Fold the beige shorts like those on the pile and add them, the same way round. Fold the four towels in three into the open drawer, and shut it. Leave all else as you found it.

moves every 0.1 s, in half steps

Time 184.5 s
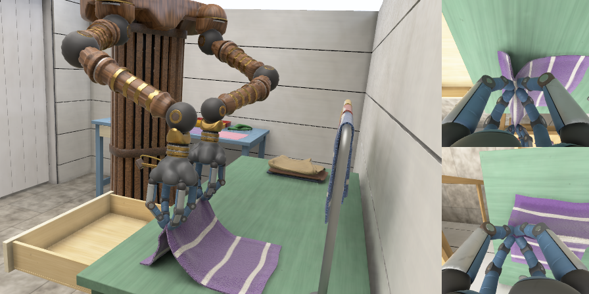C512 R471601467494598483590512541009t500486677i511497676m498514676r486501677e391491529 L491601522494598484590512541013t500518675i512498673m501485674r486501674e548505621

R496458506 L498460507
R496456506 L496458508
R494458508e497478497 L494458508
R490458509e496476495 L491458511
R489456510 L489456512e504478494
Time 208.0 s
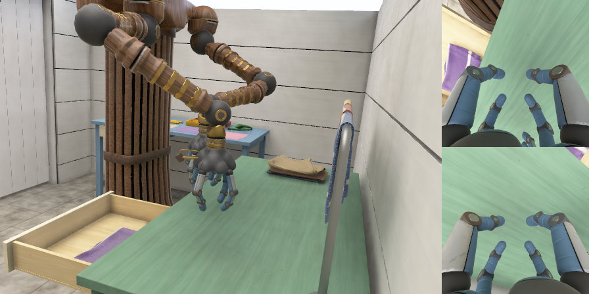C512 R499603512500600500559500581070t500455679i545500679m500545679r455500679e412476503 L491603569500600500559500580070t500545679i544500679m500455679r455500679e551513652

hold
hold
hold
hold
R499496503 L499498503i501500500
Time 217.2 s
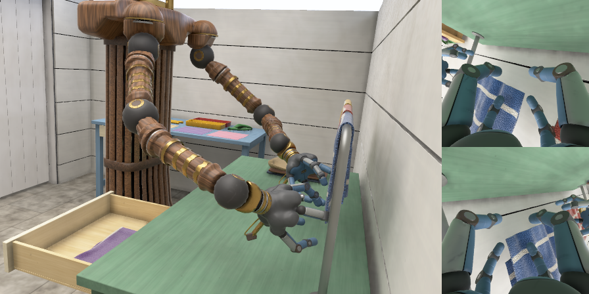C512 R569596470585538537515416552084t500448679i552500679m500552679r448500679e440539517 L592594527540538417523584550085t500552679i552500679m500448679r448500679e559552690

R513496513 L503498484
R507496510 L501498491
hold
L499496504
hold
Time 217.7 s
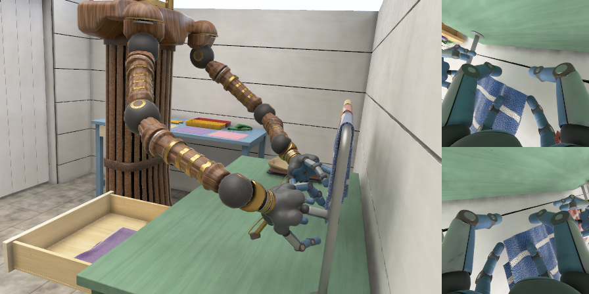C512 R572596471585538537515416552084t500448679i552500679m500552679r448500679e441539518 L592594525540538417523584550085t500552679i552500679m500448679r448500679e559551687

hold
hold
hold
R497496505
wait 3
R499492504t500502500i498500500m500497500r502500500 L498494501t500499500i497500499m500503499r502500500
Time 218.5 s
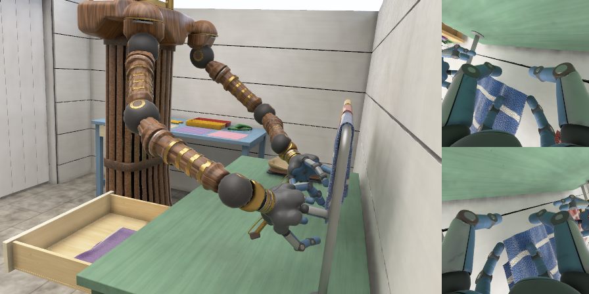C512 R571596472585538537515416552084t500448679i552500679m500552679r448500679e441539518 L592594525540538417523584550085t500552679i552500679m500448679r448500679e559551687

R501490508t500505498i493500498m500492498r507500498 L499492498t500495499i492500498m500508498r507500498
R501490508t500505500i495500500m500495500r505500500 L499490496t500495500i495500500m500505500r505500500
R502490508t500503499i495500499m500495499r504500499 L499492496i496500500m500504500r504500500
R502488508t500500501i500500501m500500501r499500501 L499492496t500496501i497500501m500503501r503500501
R502490508t500504501i496500501m500496501r503500501 L499490498t500496500i496500500m500504500r504500500
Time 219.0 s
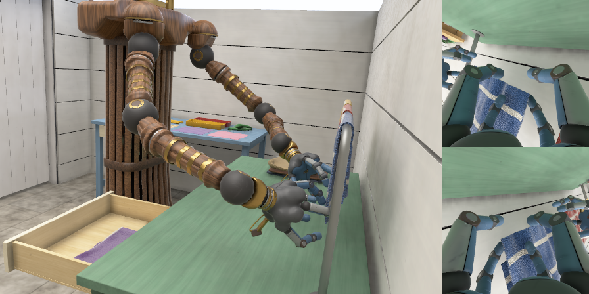C512 R572594473585538537515416552073t500453678i547500678m500546678r453500678e440539517 L592593523540538417523584550073t500547679i546500679m500454679r453500679e560550686

R500492506t500503501 L500490500t500495500i496500500m500504500r504500500
R499492504t500505500i495500500m500495500r504500500 Lt500495500i495500500m500505500r505500500
R501492502t500506500i494500500m500495500r505500500 L501494502t500495500i496500500m500505500
R501492504t500506500i494500500m500494500r505500500 L501494502t500495500i496500500r504500500
R501492504t500505500i495500500m500495500r505500500 L501494502t500496500i495500500m500505500r504500500
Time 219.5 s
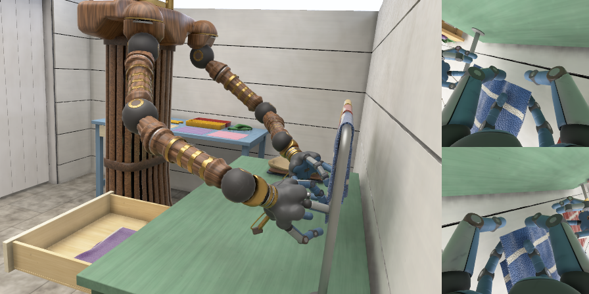C512 R573592473585538537515416552060t500460679i540500679m500540679r458500679e440538517 L593591523540538417523584550059t500539679i540500679m500460679r459500679e560549685

Rt500506500i494500500m500494500r505500500 L501494502t500495500m500505500r504500500
R499492503i495500500r505500500 L501492502t500496500i496500500m500505500r504500500
R501492504t500505500i494500500m500494500r505500500 Lt500495500i495500500m500505500r504500500
R501492504t500504500r505500500 L501494504t500496500m500505500r504500500
R501494504t500505500i494500500m500494500r505500500 L503494503t500495500i495500500m500505500r504500500
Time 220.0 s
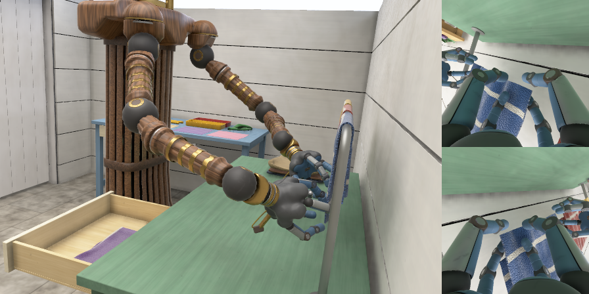C512 R574591473585538537515416552045t500468679i533500679m500532679r465500679e440538517 L593590523540538417523584550046t500532679i534500679m500467679r465500679e560548685

R501494502t500504500r505500500 L503494501t500496500i495500500m500505500r505500500
R499492503t500505500i494500500m500495500r505500500 L501494502t500495500i495500500m500505500r505500500
R499492504t500504500r505500500 L499494503t500496500i495500500m500505500r505500500
R501492504t500505500i494500500m500495500r506500500 L499494503t500495500i495500500m500505500r505500500
Rr506500500 L501494502i495500500m500504500r505500500
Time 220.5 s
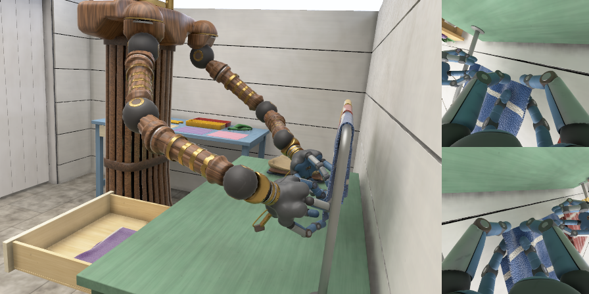C512 R574590472585538537515416552032t500474679i526500679m500526680r472500679e440538517 L594589522540538417523584550032t500526679i527500679m500474679r471500679e561547685

R501494502t500503499i495500498m500494498r504500498 L503494501t500495500i495500500m500505500r505500500
R501492504t500508496i488500494m500487494r511500495 L501494502i495500500m500505500r505500500
Rt500512494i483500491m500482491r516500492 L501494502t500495500i495500500m500505500r505500500
R499492503t500512494i484500491m500484491r515500492 L501494504t500496500i495500500m500505500r505500500
R499492503t500507497i490500495m500490495r510500495 L501494504t500495500i495500500m500506500r505500500
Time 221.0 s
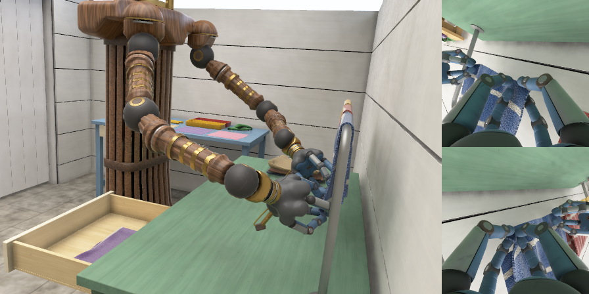C512 R575589472585538537515416552009t500484675i510500672m501513674r485500674e441537517 L595588522540538417523584550019t500519679i520500679m500480679r478500679e561547685

Ri495500498 L501494502t500496500i495500500r505500500
R501494504 L501494502t500499499i498500499m500502499
Rt500506497m499491495r509500495 Lt500495497i492500496m500508496r508500496
Ri496500498 Lt500491495i487500492m500514492r513500492
Lt500489495i484500492m500516491r515500491
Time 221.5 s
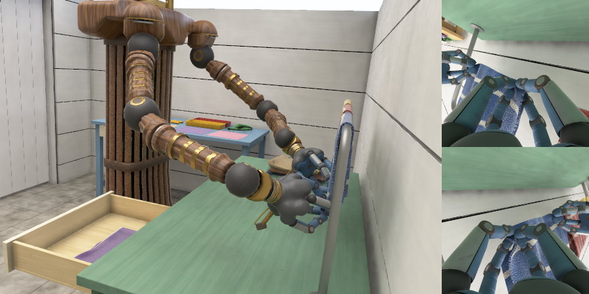C512 R575589472585538537515416552008t500485676i508500672m501513674r484500675e441537517 L595588522540538417523584550007t500514677i512500676m500487678r484500678e562546685

Lt500490495i487500493m500516491r515500491
Rr510500495 Lt500491495
Lm499515491r515500491
Lt500491495
hold
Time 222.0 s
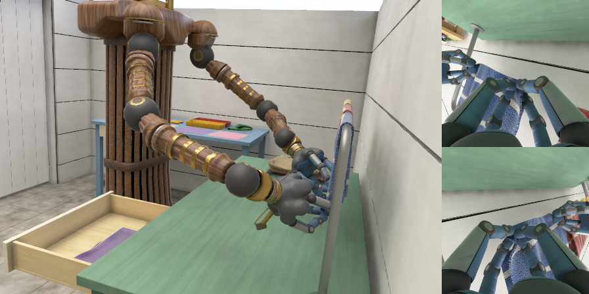C512 R575589472585538537515416552008t500485676i508500672m501513674r485500675e441537517 L595588522540538417523584550004t500512677i508500675m501488677r485500677e562546685

hold
hold
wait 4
L497496503
hold
hold
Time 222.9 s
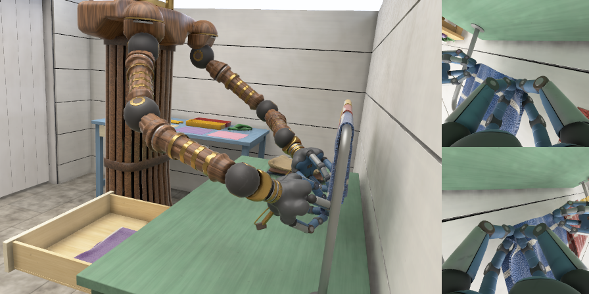C512 R575589472585538537515416552008t500485676i508500672m501513675r485500675e441537517 L595588522540538417523584550004t500512677i508500675m501488677r485500677e562546685

hold
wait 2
R482490508501500504500 L482492510501500504500
R464482514502500508500e462488487 L464486520503500510500
R454478515503502510500e453484484 L457482522503500510500e513486508
R454480515504500511500 L459484522505498509500
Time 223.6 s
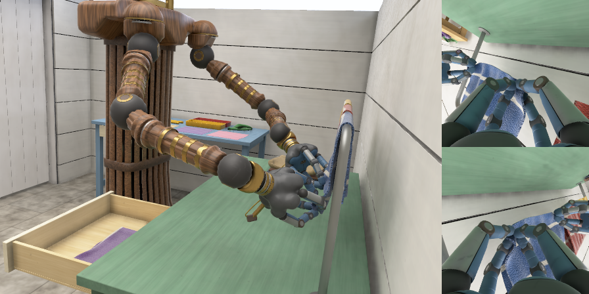C512 R568586474583542537521416550008t500485676i508500672m501513674r485500675e432535514 L588585525538542418518584551004t500512677i508500675m501488677r485500677e563545688

R457484516504500511500 L458486520506498511500
R459486515503500510500 L460490519506500511500
R459486515503500510500 L462490521505500509500
R459484515502500512500e467476490 L461488521505500509500
R459484515504500511500e469474489 L456488520504500511500
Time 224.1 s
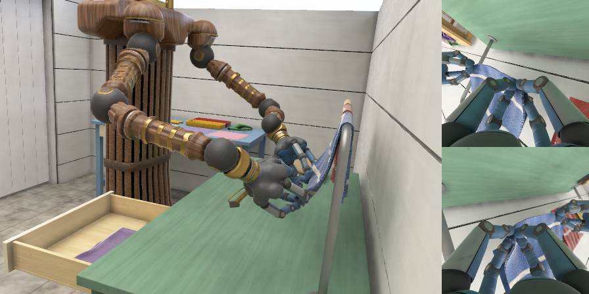C512 R557583478578550537530417548008t500485676i508499672m501512674r485500675e418531512 L577583530534549420509583555004t500512677i508500675m501488677r485500677e565545690

R456486514503500510500e472478490 L457488518504498511500
R459490515503500510500 L457492518505498509500
R459490515504500511500 L457492518505500509500e503492497
R459492515504500511500m499491495 L460494519506500511500
R457492516502500512500 L461494521506498511500
